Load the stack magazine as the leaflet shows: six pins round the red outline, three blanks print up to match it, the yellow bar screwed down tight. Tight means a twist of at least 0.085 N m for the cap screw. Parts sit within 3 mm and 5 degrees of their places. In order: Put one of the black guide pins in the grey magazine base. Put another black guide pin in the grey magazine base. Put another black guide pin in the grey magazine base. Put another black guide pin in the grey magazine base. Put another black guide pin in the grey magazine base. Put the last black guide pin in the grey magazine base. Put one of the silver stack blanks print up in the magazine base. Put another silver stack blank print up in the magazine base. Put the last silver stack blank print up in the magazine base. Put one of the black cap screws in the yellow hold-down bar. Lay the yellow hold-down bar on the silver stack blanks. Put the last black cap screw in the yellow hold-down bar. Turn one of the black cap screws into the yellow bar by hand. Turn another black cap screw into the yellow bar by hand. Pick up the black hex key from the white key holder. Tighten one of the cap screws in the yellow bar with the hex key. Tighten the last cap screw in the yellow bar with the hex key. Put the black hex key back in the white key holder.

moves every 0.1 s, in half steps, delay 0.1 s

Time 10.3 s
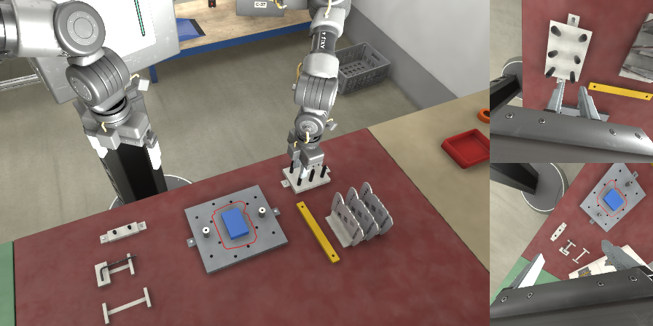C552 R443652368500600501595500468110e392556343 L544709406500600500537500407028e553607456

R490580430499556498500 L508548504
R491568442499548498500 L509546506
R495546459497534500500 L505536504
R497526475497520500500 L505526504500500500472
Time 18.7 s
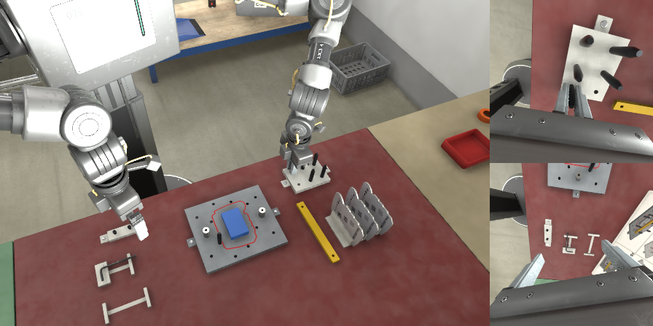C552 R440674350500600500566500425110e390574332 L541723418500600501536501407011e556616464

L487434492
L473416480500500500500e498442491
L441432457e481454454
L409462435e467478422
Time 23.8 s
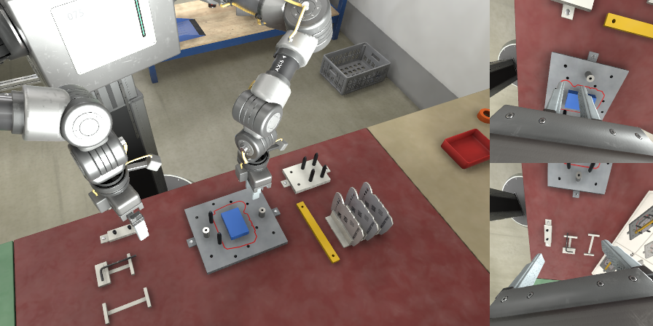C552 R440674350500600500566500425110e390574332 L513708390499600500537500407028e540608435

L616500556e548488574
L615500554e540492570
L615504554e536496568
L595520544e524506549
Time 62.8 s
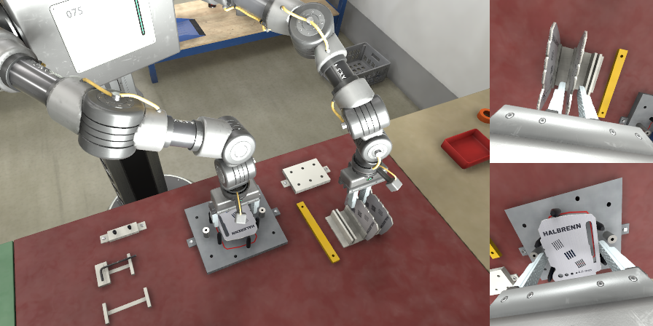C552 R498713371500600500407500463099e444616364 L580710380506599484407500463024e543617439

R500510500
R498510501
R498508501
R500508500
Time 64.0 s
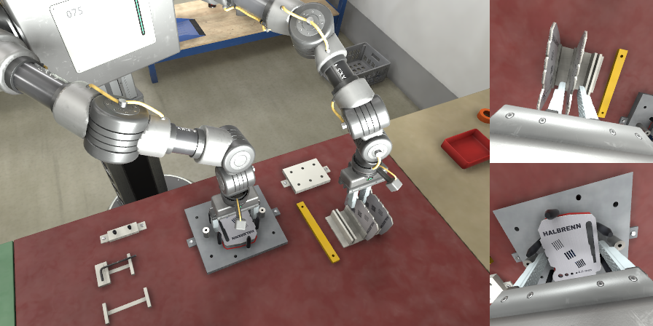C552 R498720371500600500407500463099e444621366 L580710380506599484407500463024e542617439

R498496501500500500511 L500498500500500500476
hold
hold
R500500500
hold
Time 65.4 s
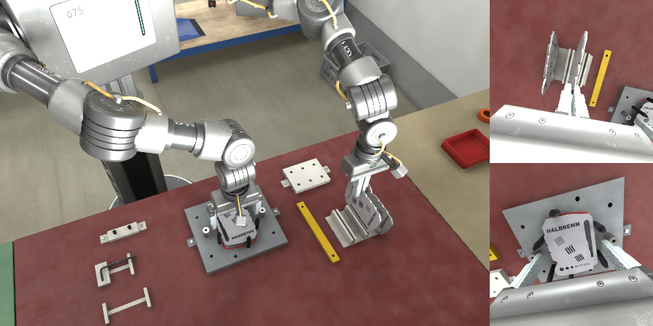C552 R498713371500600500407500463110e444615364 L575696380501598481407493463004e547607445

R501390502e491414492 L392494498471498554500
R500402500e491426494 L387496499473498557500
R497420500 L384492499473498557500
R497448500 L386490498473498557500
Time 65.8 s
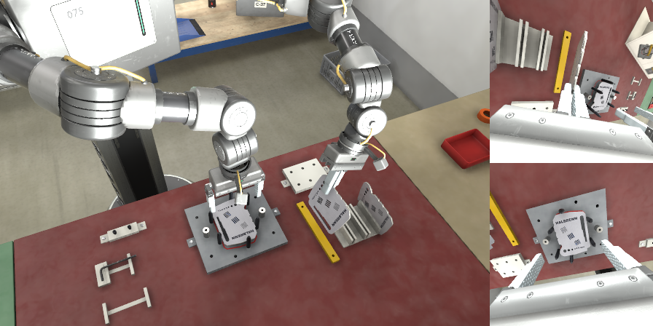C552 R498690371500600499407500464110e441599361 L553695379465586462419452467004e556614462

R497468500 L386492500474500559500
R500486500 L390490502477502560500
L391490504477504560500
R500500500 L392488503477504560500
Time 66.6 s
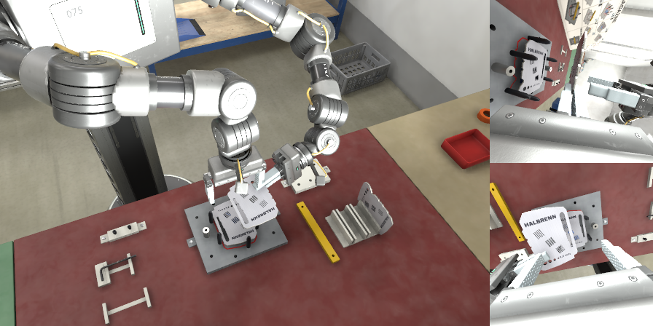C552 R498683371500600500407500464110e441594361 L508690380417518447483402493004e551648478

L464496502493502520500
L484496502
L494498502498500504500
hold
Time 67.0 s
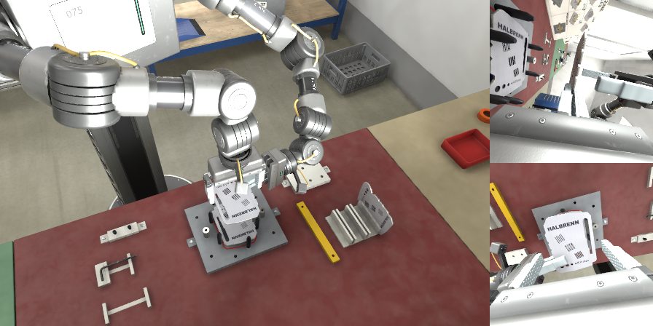C552 R498683371500600500407500464110e441594361 L499690380415501447500400499004e547657479

hold
hold
hold
R498500501
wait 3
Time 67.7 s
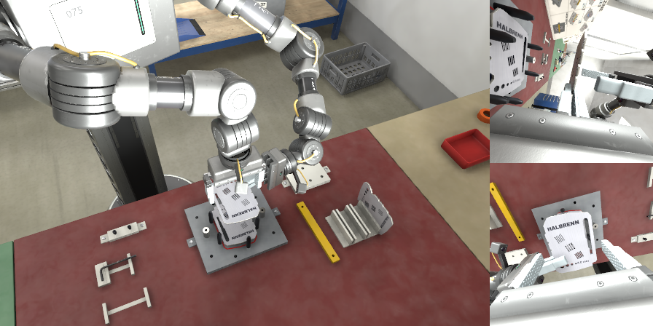C552 R498683371500600500407500463110e441594361 L499690380415500447500400499004e547657479

R500516500
R500532500502500499500
R498536501
R499528498
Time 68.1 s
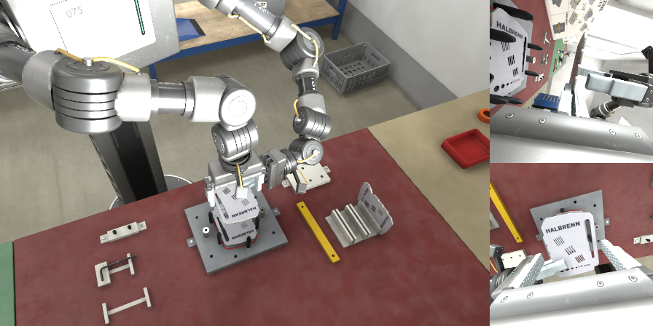C552 R498687371500600501407500464110e441597361 L499690380415500447500400499004e547657479

R500516500
R498504501
hold
R498498501500498500476
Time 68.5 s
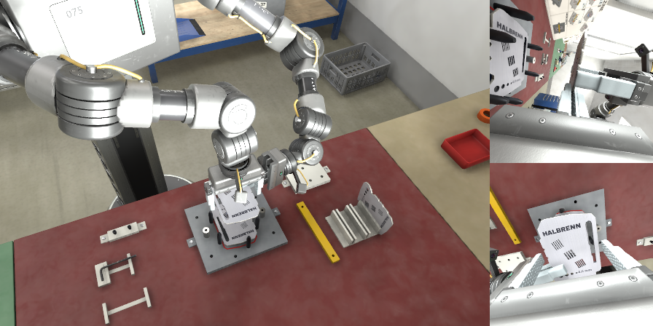C552 R498690371500600501407500463110e441599361 L499690380415500447500400499004e547657479

hold
hold
hold
L498498501
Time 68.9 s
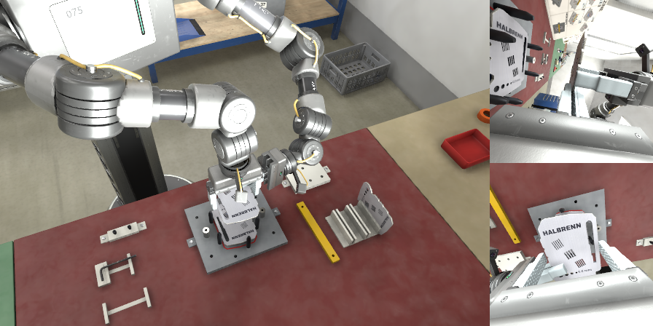C552 R498690371500600501407500463099e441599360 L499690380415500447500400499004e547657479

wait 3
L498498501500502500520
hold
hold
L498498501498500501500
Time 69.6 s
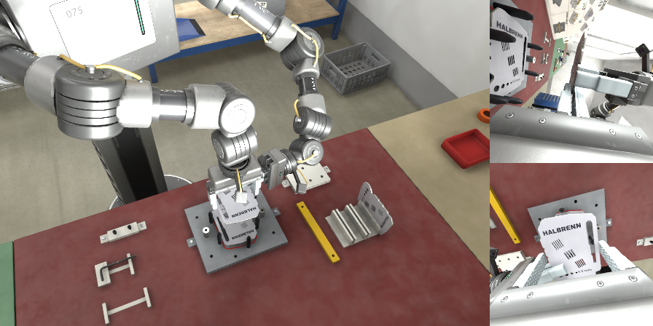C552 R498690371500600501407501463099e441599360 L499689380415500448500400499012e547657478

hold
hold
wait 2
L505500504
L518500511
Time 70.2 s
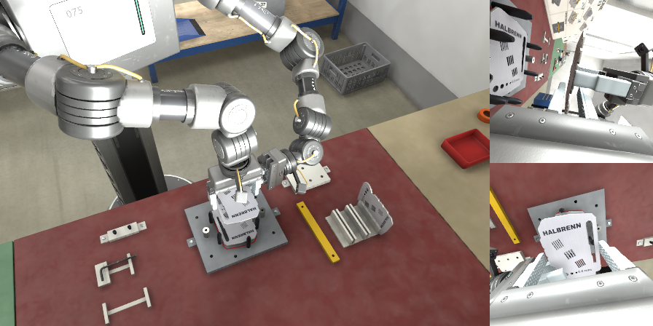C552 R498690371500600501407500463099e441599361 L499689380415500448501400500024e547657478

R500504500 L542500523500500497500
R500518500 L568502531501498492500
R498536501 L589506526508496477500
R500550503 L597510510515494459500
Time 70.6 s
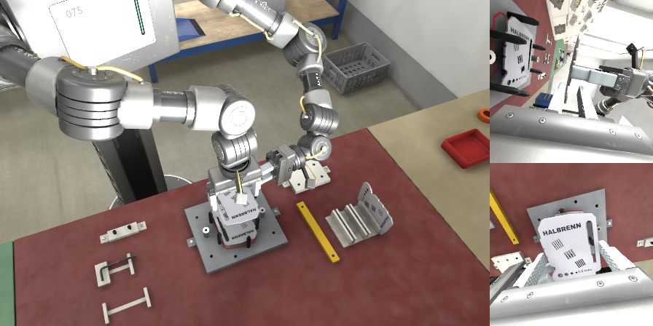C552 R498692371500600501407500463099e441601361 L508690384415502447498400499024e549654481

R498558501500502500500 L602512496518494447500
R497558500 L604514492521494442500
R498548501 L607514493523496440500
R500534503 L608514494523498440500
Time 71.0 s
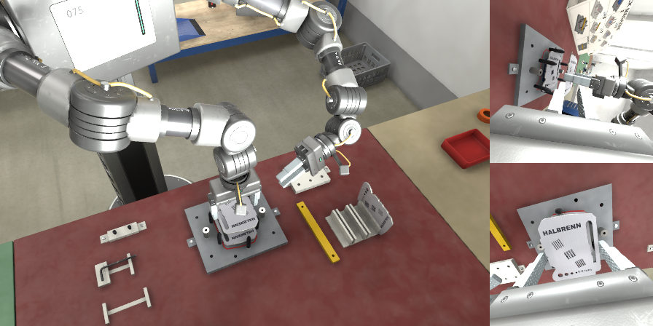C552 R498704371500600501407500463099e443609362 L529692385424537446465407487024e556636480

R498518501 L611512495523498440500
R499506498 L610510498523498440500
L612508496526500441500
L612510496529502441500
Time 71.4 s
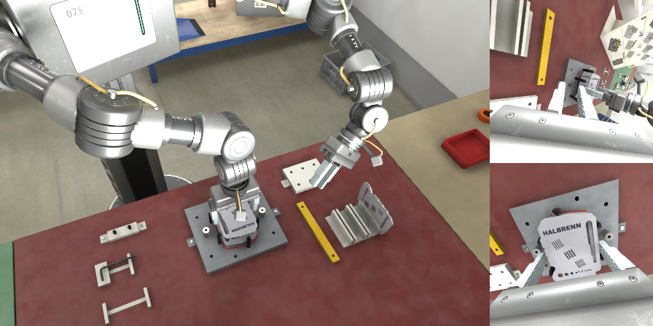C552 R498710371500600501407500463099e443613363 L556695384453576456427438471024e557616466

L610508498529502441500
L610506498529502441500
L603512498528502447500
L586522498525502457500
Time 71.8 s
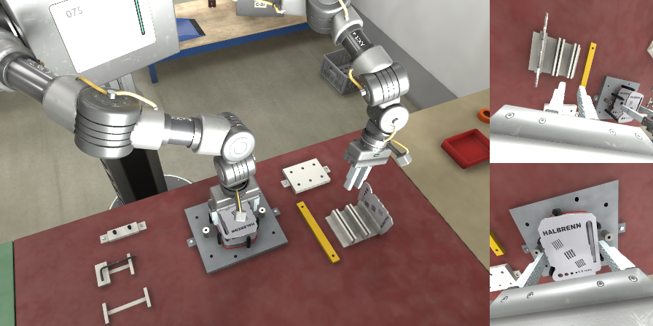C552 R498710371500600501407500463099e443613363 L577697384484595472410474464024e551609453

L556538498517502470500
L525554497
L506556498502500496500
L498546501
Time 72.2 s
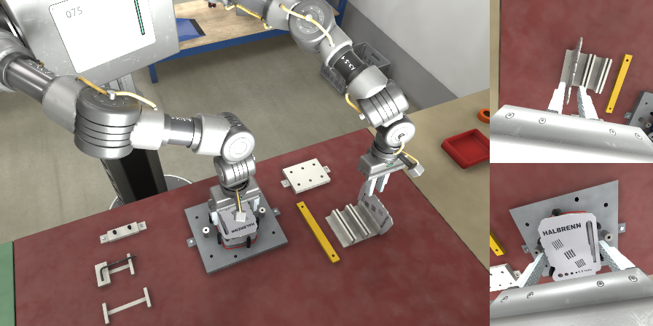C552 R498710371500600501407500463099e443613363 L591703384505599484407499463024e542616438

L497526500
hold
R498498501 L497502500
hold
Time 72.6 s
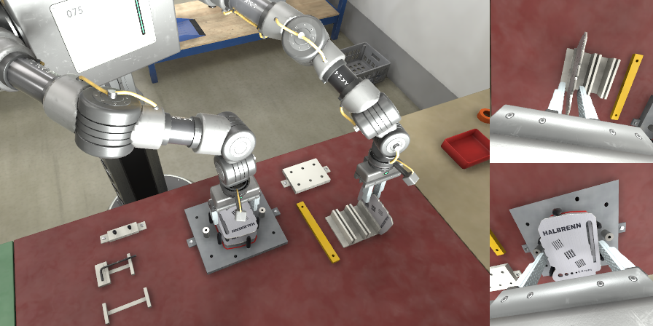C552 R498710371500600501407500463099e443613363 L591710384506599484407499463024e540622436

hold
hold
hold
hold
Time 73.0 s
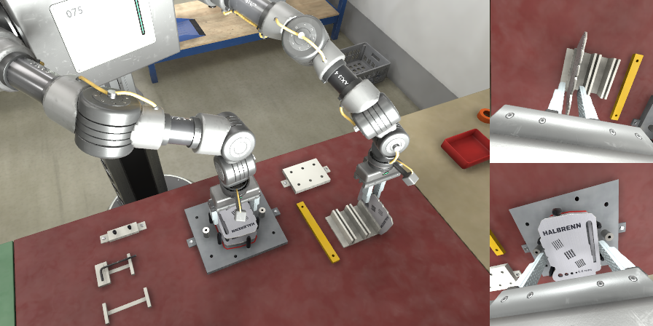C552 R498710371500600501407500463099e443613363 L591710384506599484407499463024e540622436

R500494500
hold
hold
hold
R498500501
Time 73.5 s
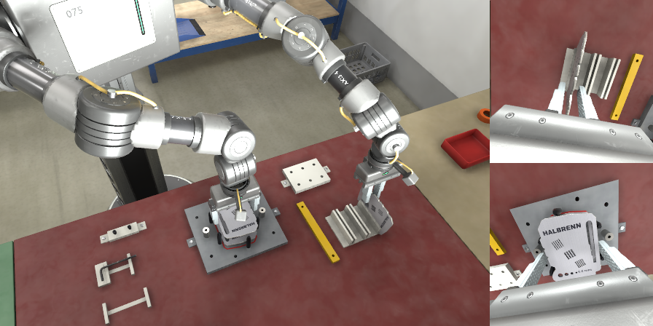C552 R498709371500600501407500463099e443613363 L591710384506599484407499463024e540622436

R498504501
R498508501
R498508501
R498508501
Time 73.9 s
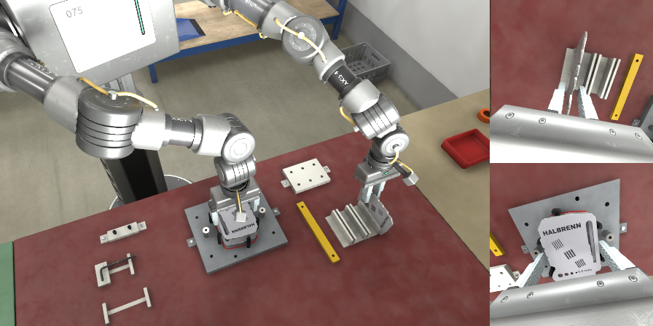C552 R498711372500600501407500463099e443614363 L591710384506599484407499463024e540622436

R498508501
R500510500
R500510500
R500508500
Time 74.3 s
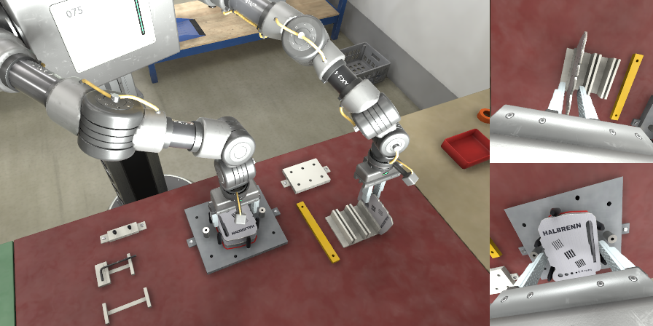C552 R498713372500600501407500463099e443616364 L591710384506599484407499463024e540622436

R498508501
R498508501
R498508501
R500508500
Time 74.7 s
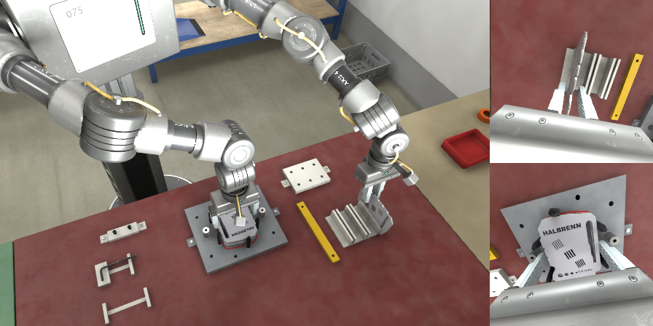C552 R498716372500600501407500463099e444618364 L591710384506599484407499463024e540622436

R500508500
R500508500
R498508501
R498506501
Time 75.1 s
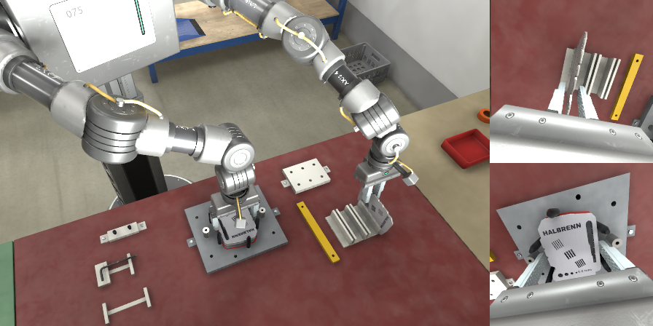C552 R498718372500600501407500463099e444619365 L591710384506599484407499463024e540622436

hold
hold
hold
R500498500500500500511 L500500500500500500476
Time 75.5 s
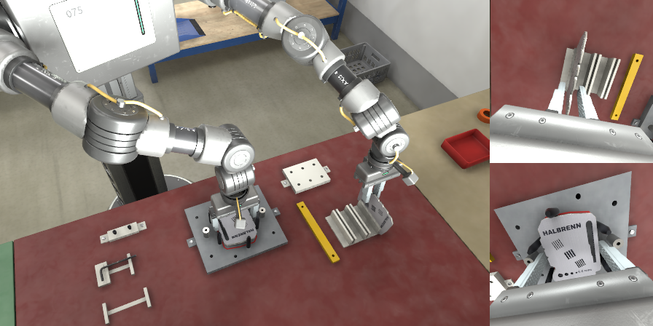C552 R498719372500600501407500463099e444620365 L591710384506599484407499463024e540622436

hold
hold
hold
hold
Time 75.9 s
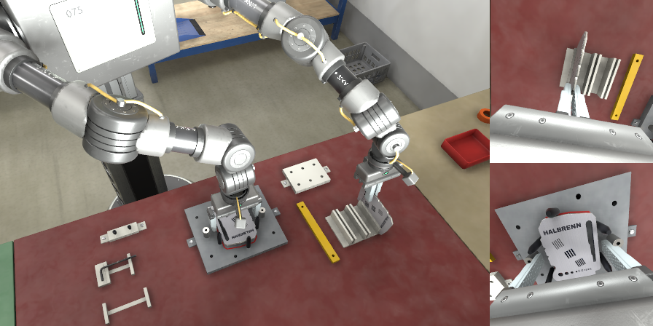C552 R498719372500600501407500463110e444620365 L591710384506599484407499463004e539622436

hold
L498496501
L498484501
R498498501 L499466498
R498484501 L493436498
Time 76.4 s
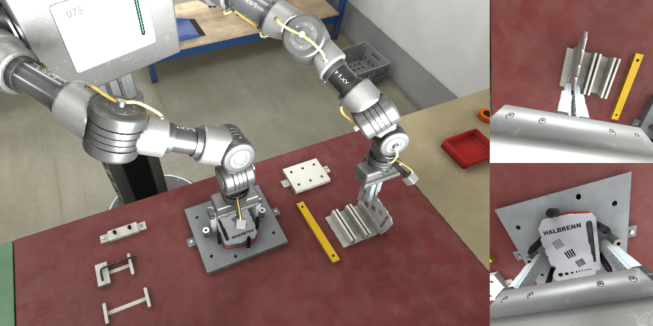C552 R498719372500600501407500463110e444620365 L591709384506599484407500463004e540621437

R498468501 L480416500497500502500
R498438501 L440432497487498522500
R497412500e492434483 L404466494477498542500
R500394500e492416486 L382486493469498553500
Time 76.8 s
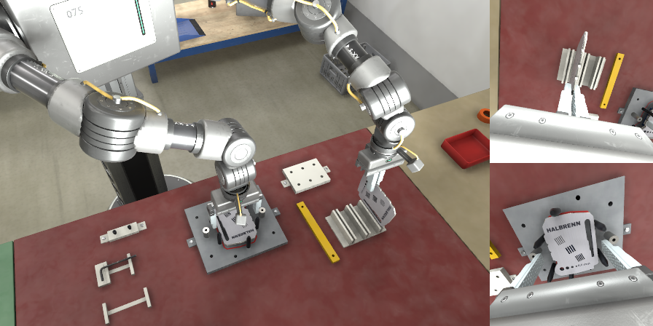C552 R498712372500600501407500463110e443615363 L585696384500598481407493463004e547608444

R500394500e491420492 L377492492469498555500
R500406500 L371492494471498559500
R499424498 L368492493473498560500
R499448498500500500500 L370490492474500559500
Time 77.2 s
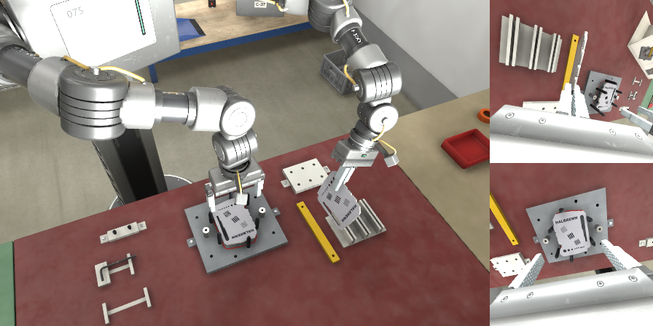C552 R498690372500600500407500463110e441599361 L560695382464585462419451467004e556613462

R497468500 L371490494476502558500
R498486501 L372488495476502558500
L373488497475502561500
L377488499478504561500
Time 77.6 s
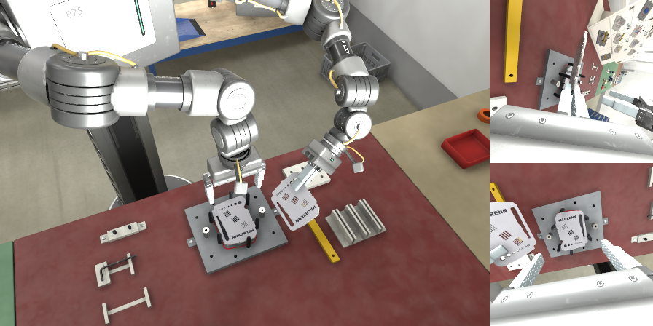C552 R498683371500600500407500463110e440594361 L529693380431551448451415481004e556634476

L378488501480506560500
L393488500481506552500
L414490502484504542500
L440492503488504531500
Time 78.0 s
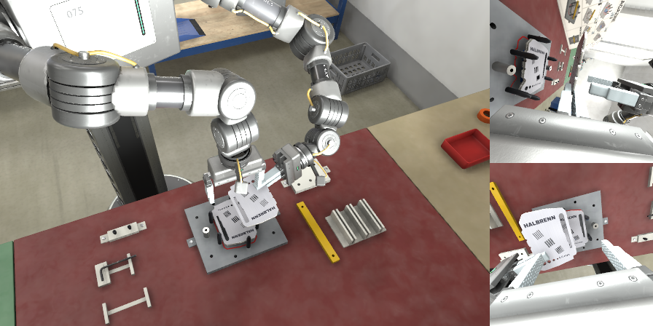C552 R498683371500600500407500463110e440594361 L506690380416513447488401495004e549653479

L462496503493504520500
L483498500
L493498500498500504500
hold
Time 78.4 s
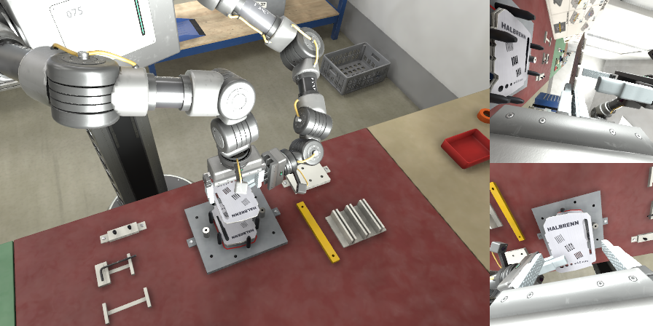C552 R498683371500600500407500463110e441594361 L499690380415501448500400499004e547657478

hold
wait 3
R500500500
hold
hold
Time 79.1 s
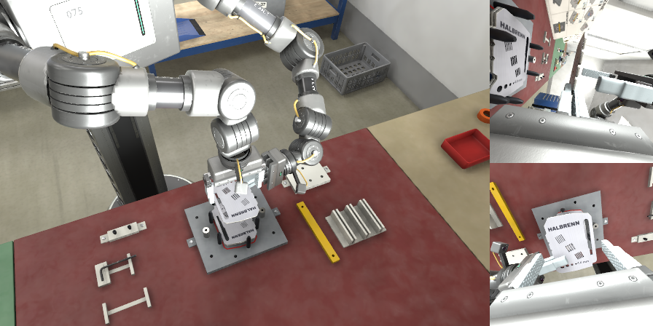C552 R498683371500600500407500463110e441594361 L499690380415500448500400499004e547657479

R498516501
R498532501
R500536500
R500530500
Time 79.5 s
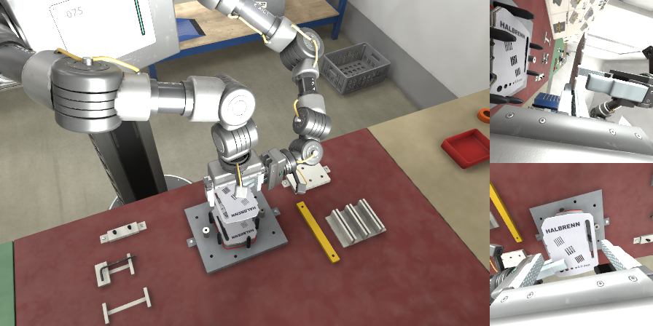C552 R498687371500600500407500463110e441596361 L499690380415500448500400499004e547657479

R498518501 L500498500
hold
hold
R500498500500500500476
hold
